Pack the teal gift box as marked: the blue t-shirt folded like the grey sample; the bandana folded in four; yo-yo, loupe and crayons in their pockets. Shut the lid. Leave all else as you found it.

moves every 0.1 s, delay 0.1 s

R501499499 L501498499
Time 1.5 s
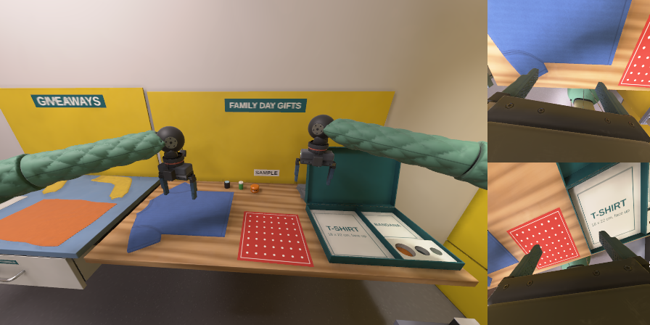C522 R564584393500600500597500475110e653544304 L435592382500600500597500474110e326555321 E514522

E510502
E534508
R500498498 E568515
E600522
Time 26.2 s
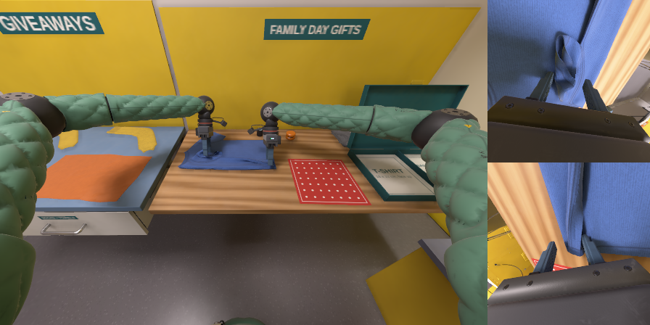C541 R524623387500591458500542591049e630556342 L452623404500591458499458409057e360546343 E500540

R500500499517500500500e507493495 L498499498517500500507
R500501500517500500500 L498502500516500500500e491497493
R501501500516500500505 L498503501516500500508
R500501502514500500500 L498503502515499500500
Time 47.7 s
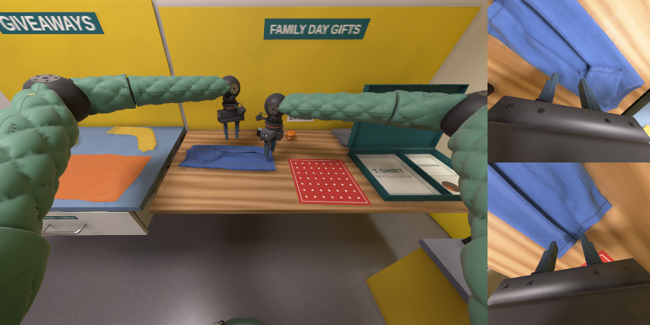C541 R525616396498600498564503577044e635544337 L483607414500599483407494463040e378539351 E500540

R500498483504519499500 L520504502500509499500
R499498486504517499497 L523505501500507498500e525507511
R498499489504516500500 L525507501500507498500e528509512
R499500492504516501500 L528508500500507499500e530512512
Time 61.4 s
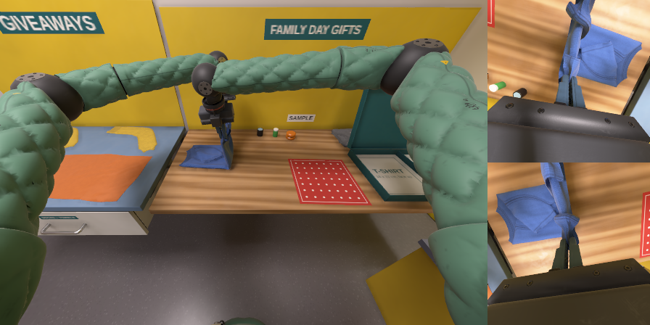C541 R476587386511597522599489498005e594522354 L476587421510597478401510500004e375538350 E500540

hold
hold
hold
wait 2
R498499499501500499500 L497499499499500499500
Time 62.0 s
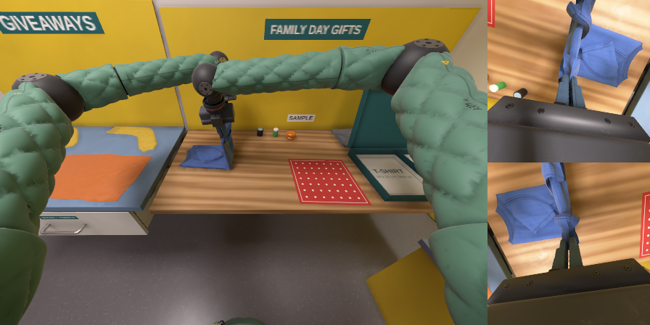C541 R476587386511597522599489498005e595522354 L476587421510597478401510500004e375538350 E500540

R493501499501500498500 L493501499e501504501
R487503499501500498500 L488503499499499498500
R483504499501500498500 L484504500500499497500
R482505500501500497500 L481506500499500497500
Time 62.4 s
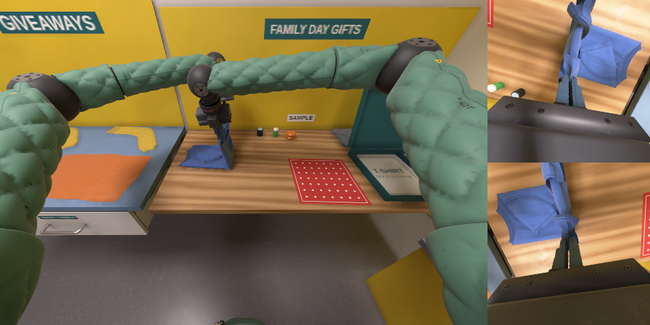C541 R473588386513597523599487498005e590522355 L473588421512596477401512499004e373538349 E500540

R482507500501500497500e473504507 L481507500499500498500
R483509500501500498500e473506507 L483508500500500498500
R483511500501500498500e474508507 L483510500500499497500
R482514499501500497500 L483514499500499497500
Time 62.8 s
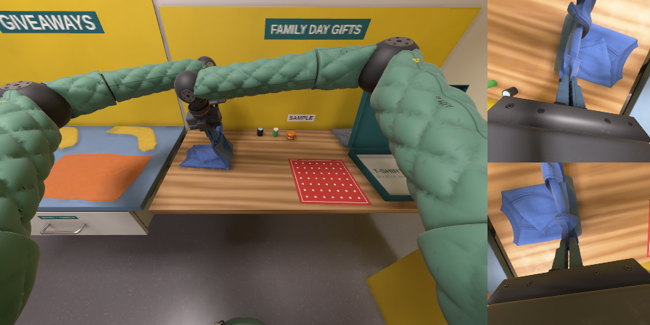C541 R466592386517596524599483498005e581522357 L465592422516596476401516499004e367542345 E500540

R481517499501501497500 L481517499499500497500
R480520499 L480519500499500497500
R480521500500500498500 L480521501500500497500e492514496
R481520500501500497500 L481520500500500498500e492513495
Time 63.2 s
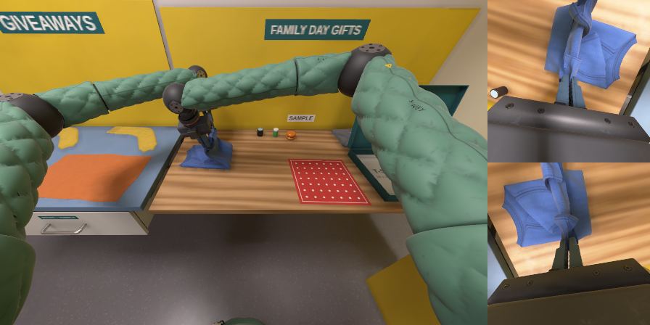C541 R457600387520595525598480497005e570525360 L457599422520595475402520498004e360548342 E500540

R481520499501500497500 L482519499500500498500e492516495
R482518499501500497500 L482519499500499497500e492518495
R484517499501500497500e472512503 L483517500499499497500
R484517499501500497500e472511502 L484516500499500497500
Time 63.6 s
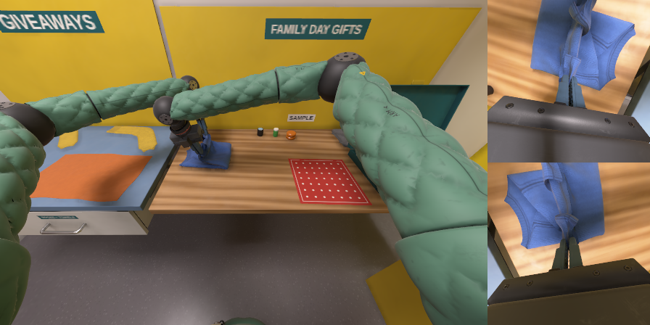C541 R449608387525594525597475496005e558529362 L449608422524594475403524497004e355551338 E500540

R484514500501500497500 L484514500500500497500
R484516499501500497500 L484516499500499497500
R484514500501500497500 L484514500499499497500
R486513500501500497500 L486513500499500497500
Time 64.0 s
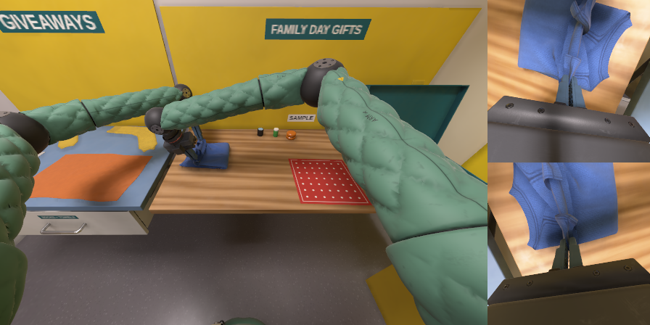C541 R442616387529592526596471496005e548533362 L442616423529592474404529496004e351556335 E500540

R488511500501501497500 L488512500500500497500
R491507499 L491507499500500497500
R495504499500500498500 L494503499
R498501499 L498501499500499499500
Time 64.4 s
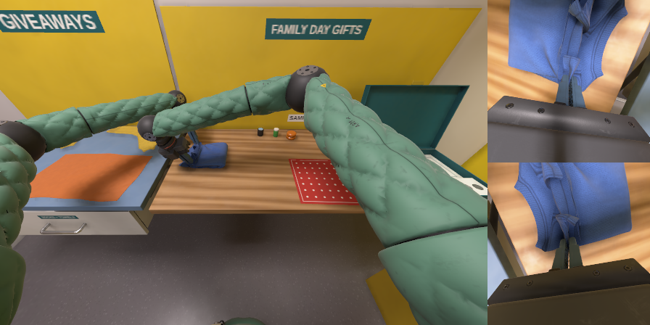C541 R436621388533590527594467495005e540536362 L436621423533590473406533496004e348560333 E500540

hold
L501499499500500500500
hold
hold
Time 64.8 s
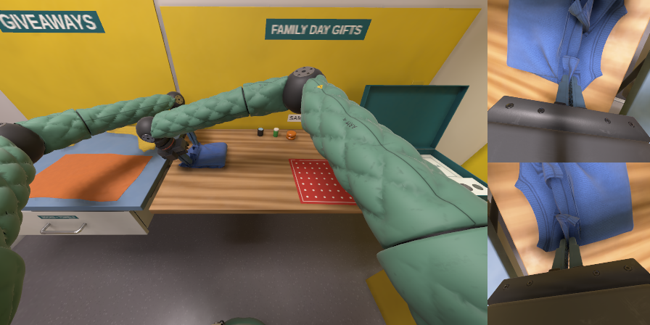C541 R436622388534590527594466495005e538537362 L436622423534590473406534495004e347561332 E500540

hold
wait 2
R501498499500500500510 L501497499500500500510
R501497499500500500520 L501496499500500500521
R501496499 L501496499
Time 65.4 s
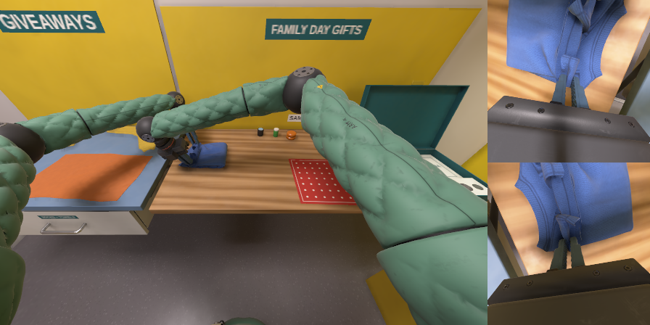C541 R436622388534590527594466495019e538537362 L435622423534590473406534496022e347561332 E500540

R501495499500500501508 L501496499500500501509
R501495499500500504500 L501495498500500504500
R502495500500499507509 L502494498500501507508
R502496500500499510500e516506503 L503495497500502509500
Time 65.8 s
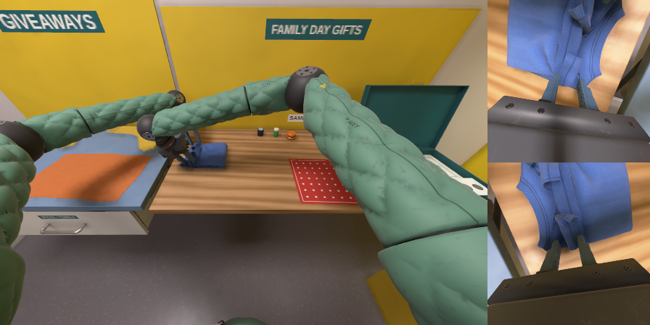C541 R436621388531591527595469495041e540536362 L436620423531591473405531496042e348560333 E500540

R502496501500499512508 L502495497501502511508
R502496501500498512500 L502496497501501512500
R502497501500498512500 L502497497500502513500
R502499501500498512500 L502498497500502513500e520491516
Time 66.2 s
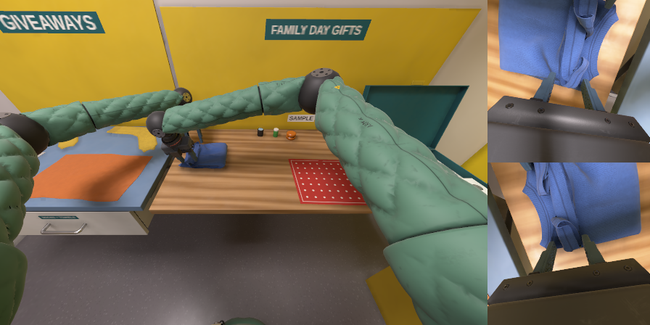C541 R436620388515595527599485498050e549538363 L436620422515595473401515498050e351556335 E500540

R503501500500498512500 L502500498500502513500
R502501499500498512500 L502501498500501512500
R501503499500499511497 L502503498500501511497
R499501500500499508500 L499500499500501508500
